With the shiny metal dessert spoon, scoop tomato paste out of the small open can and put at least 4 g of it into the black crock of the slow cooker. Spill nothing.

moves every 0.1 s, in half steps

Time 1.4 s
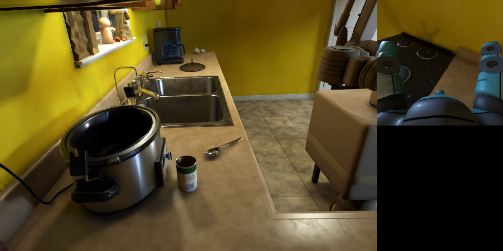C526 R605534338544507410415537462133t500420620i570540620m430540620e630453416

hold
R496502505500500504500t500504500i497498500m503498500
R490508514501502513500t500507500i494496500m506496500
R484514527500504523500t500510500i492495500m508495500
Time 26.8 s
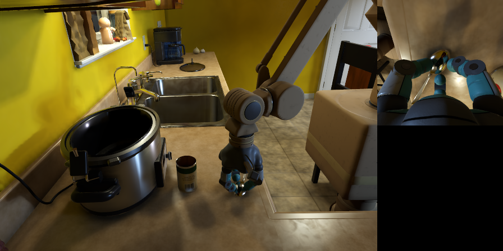C526 R529605380500600500410500544029t500475619i521512618m479512618e597482408

R502504485500540500500
R504504483500540500500
R504504483498540501500
R503504482498540501500
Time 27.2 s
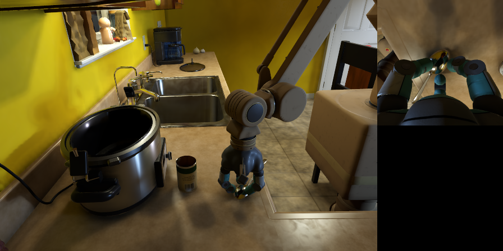C526 R529605377500600500426500567029t500475619i521512618m479512618e598482407

R501504483500538500500
R502504485500536500500
R503504486500532500500
R503504489498526501500
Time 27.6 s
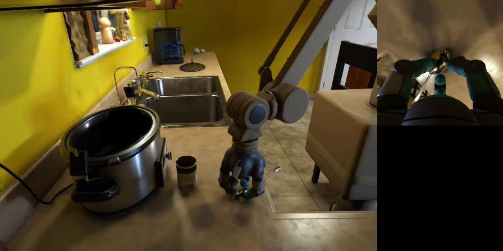C526 R530605375500600500445500583029t500475619i521512618m479512618e598483406

R501504490500518500500
R499504494500510500500
hold
hold
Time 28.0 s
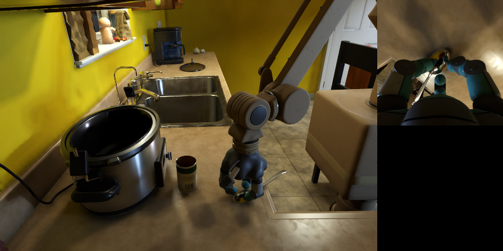C526 R530605374500600500452500588029t500475619i521512618m479512618e598483405

R499502498
R501498497t500500499i501500500m501500499
R501494497t500496500i504502501m497502501
R500488500t500493501i506504502m493504502
R500478500
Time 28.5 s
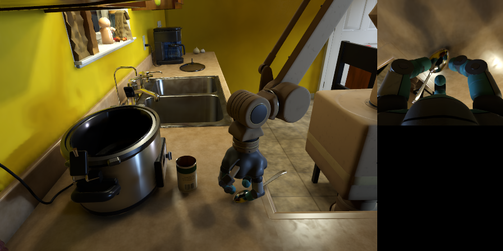C526 R530603373500600500452500588037t500471619i525514619m476514619e599482405

R501470502t500496501
R503462501501498502500
R503458501501494502500t500502500i499499500m502499500
R506460501504484500500t500505500i496498500m504497500
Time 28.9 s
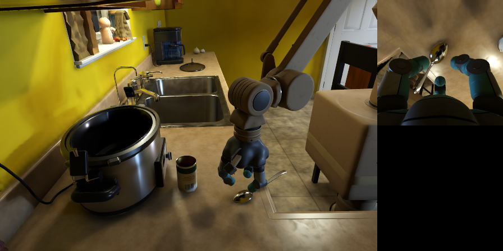C526 R530595373500600501450499586041t500469620i527515619m473515620e602477407

R508466502507474500500t500504500i497499500m503498500
R513478502512460500500t500503499i496497498m505497498
R517488501513448499500t500501500i499499500m501499500
R518496503517442497500t500502499i497498499m503498499
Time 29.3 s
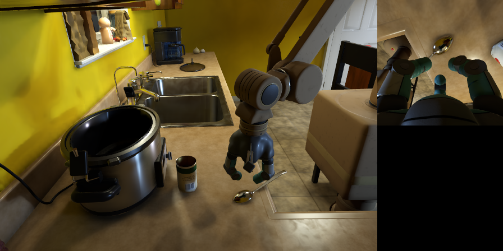C526 R533591374499600508426493567033t500473619i523513619m477513619e605474406

R521498503518440496500t500506497i493496496m507496496
R521500503518438496500t500501500i500500501m500500501
R521500503520438495500t500501500i499499500m502499499
R521498503521438492500t500503499i496498498m505497498
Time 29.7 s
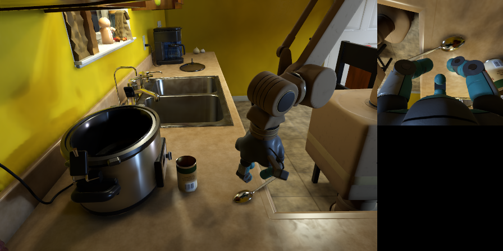C526 R537591374496598521404490528027t500475618i521512618m480512618e607474403

R521498503520438490500t500498501i502501501m498501501
R521498503519438488500
R522500505520440487500
R522500505522440486500
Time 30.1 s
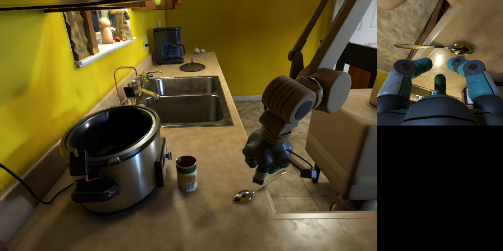C526 R541591375493595530401496489030t500474619i522513619m479512619e609473400

R523500502522442486500
R521498503524442485500
R521498503524442482500
R521498503525442480500
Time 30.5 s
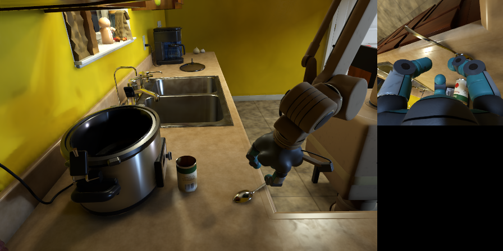C526 R546591376487590543417514446031t500474619i522513619m478513619e611473397

R523500502525444480500
R524500504527444479500
R522500505527444479500
R521498503527446476500
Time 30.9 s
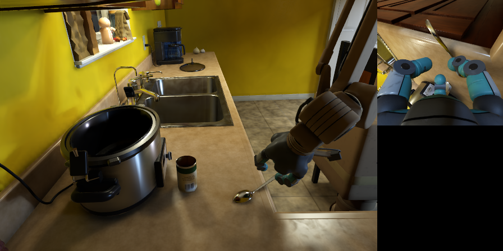C526 R550591377481583552448537423031t500474619i522513619m478513619e613474393

R521498503529448475500
R523500502529448475500
R524500504531448474500
R524500504533450473500
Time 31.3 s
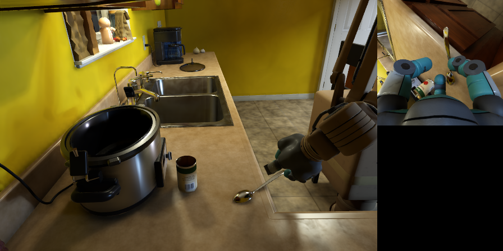C526 R555591378475575561487560421031t500474619i522513619m478513619e615475389

R522500505531452471500
R521500503531454471500
R521502503530458472500
R517510504526466477500
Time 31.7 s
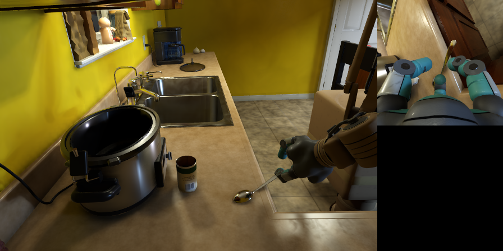C526 R559591378469567567524574437031t500474619i522513619m478513619e617477385

R510518505520476483500
R506528506513486490500
R501534506506492494500
R499536506
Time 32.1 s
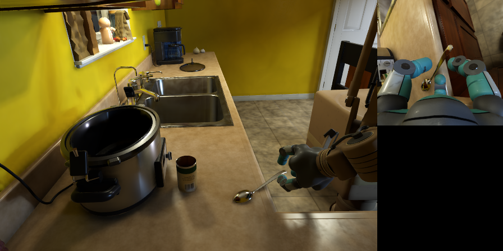C526 R560597380467564569535576446031t500474619i522513619m478513619e615483382

R499532506
R499526506
R499518503
hold
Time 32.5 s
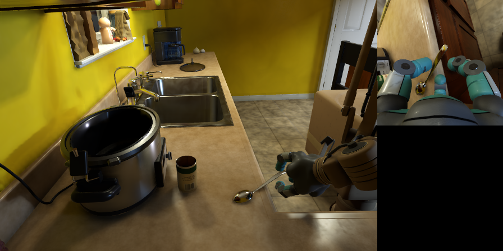C526 R560602380467564569535576445031t500474619i522513619m478513619e613487380

R500502500
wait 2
R499502503
R499502506
R496504509502498499500
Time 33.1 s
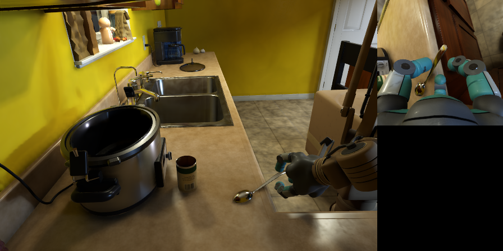C526 R560603381467564569535576445031t500474619i522513619m478513619e613488380

R496506512
R496510512500496500500
R496510512
R494510513
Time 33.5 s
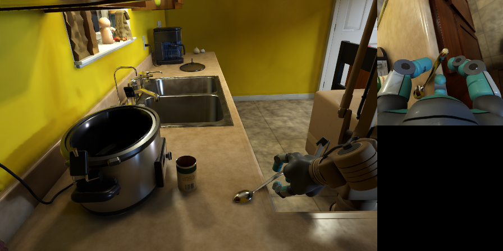C526 R559604383466564568536576446031t500474619i522513619m478513619e611489380

R496508512500498500500
R496506509
R499504506500498500500
R498502504
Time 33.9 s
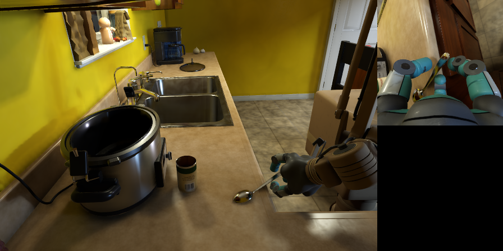C526 R558606385465564568537576447031t500474619i522513619m478513619e610490381

R499500503
hold
Rt500501500i499499500m501499500
Rt500504500i496498500m504498500
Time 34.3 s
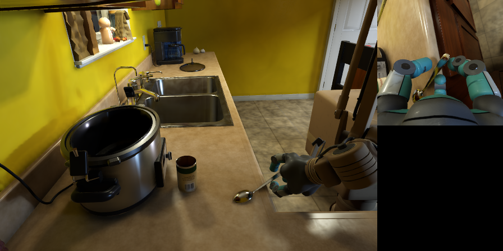C526 R558606385465564568537576447031t500474619i522513619m478513619e610490381

hold
Rt500505500i496498500m505497502
Rt500505500i495497503m505497503
Rt500505500i495497503m506496501
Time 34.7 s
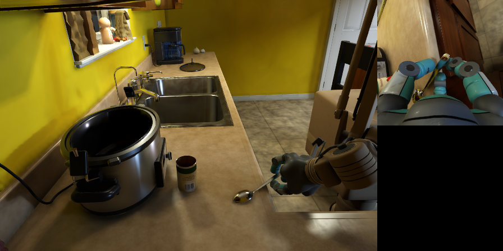C526 R558606385465564568537576447021t500480620i519511622m482510623e610490381

Rt500505500i494496501m506496499
Rt500505500i494496498
Rt500505500m504498499
Rt500505500i496498498
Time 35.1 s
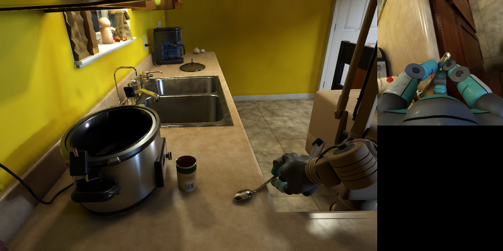C526 R558606385465564568537576447010t500485620i513507622m486508622e610490381

Rt500500499
hold
Rt500499499
Rm498501501
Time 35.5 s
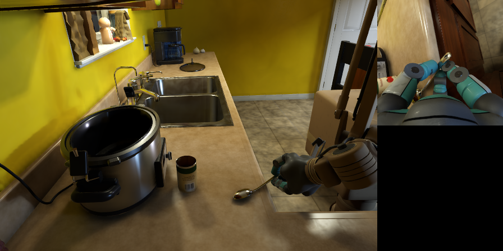C526 R558606385465564568537576447009t500484619i511507621m487507622e610490381

Ri503502502m499501501
Rt500503498i499500499m503498498
Rt500505497i495497497m507496496
Rt500506496i494496496m508496495
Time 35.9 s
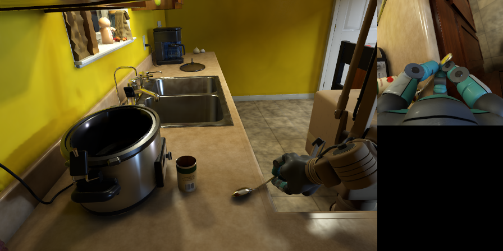C526 R558606385465564568537576447005t500486618i510506620m489506621e610490381

Rt500504497
Ri497498498m504498498
Rm502499499
hold
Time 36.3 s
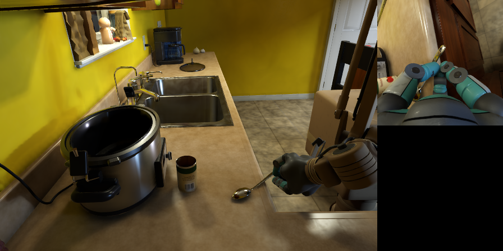C526 R558606385465564568537576447001t500488617i509505619m491505620e610490381

Rt500504500i496498498m505497497
hold
Rt500498503i504502502m503498498
Rt500500502i501501500
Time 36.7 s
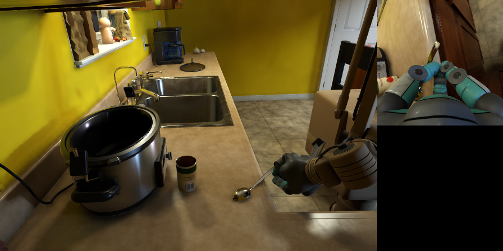C526 R558606385465564568537576447002t500488619i510506620m491505620e610490381

Rt500499502i501501501m498501501
R502496496t500496501i503502502m495503503
R503492493t500492500i505503502m493504503
R505488492t500489500i509505499m489506500
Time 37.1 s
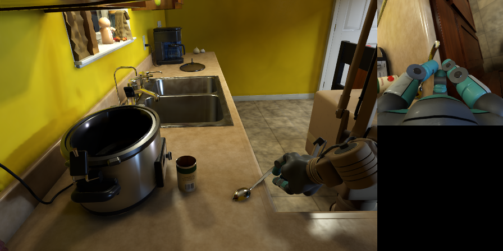C526 R558605384465564568537576447010t500484620i514508622m488507621e610489381

R506486491t500487500i510506498m488507499
R506486491t500489500i513507499m486508500
R505490492i510506499m490506499
hold
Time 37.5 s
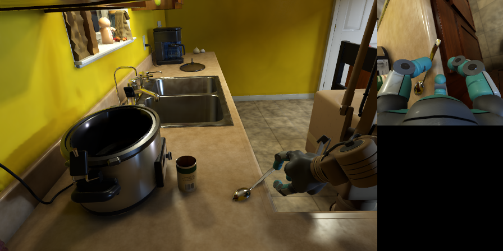C526 R559603383465564568537576447034t500472620i523514620m477513620e612487381

R500498500
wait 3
R500498500
Re504500502
Re506502506
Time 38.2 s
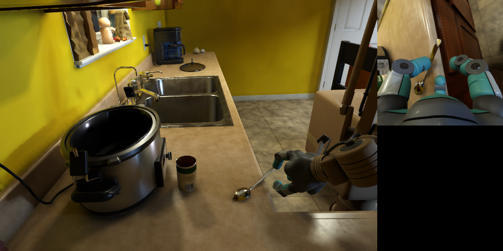C526 R559603383465564568537576447037t500471620i525515620m475514619e612487381

Re509504506
R500498500e511504510
Re512504511
Re513506513
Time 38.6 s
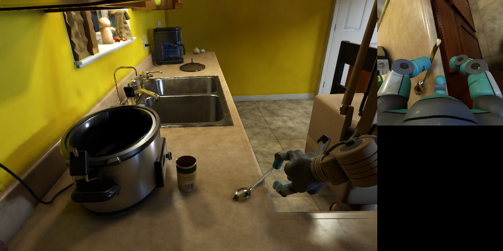C526 R559603383465564568537576447037t500471620i525515620m475514620e614488383

Re516508514
Re518508517
Re517508516
Re518510517
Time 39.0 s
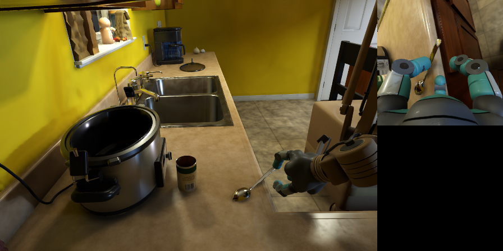C526 R559602383465564568537576447037t500471620i525515620m475514620e617489386

Re519512519
Re520512521
Re520512521
Re519514519
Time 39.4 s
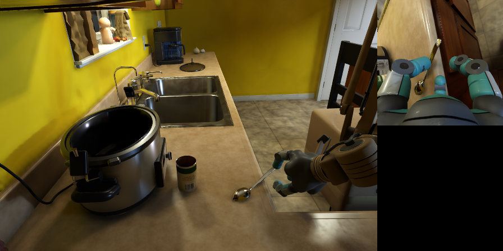C526 R559602383465564568537576447037t500471620i525515620m475514620e621492390

Re520514521
Re520516521
Re520516521
Re520518521
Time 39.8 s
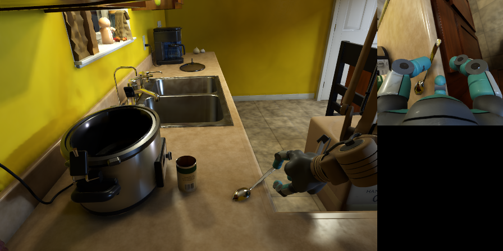C526 R559602383465564568537576447037t500471620i525515620m475514620e625495394

R501500502e520518521
Re519520519
Re516516514
R500500500e511512510
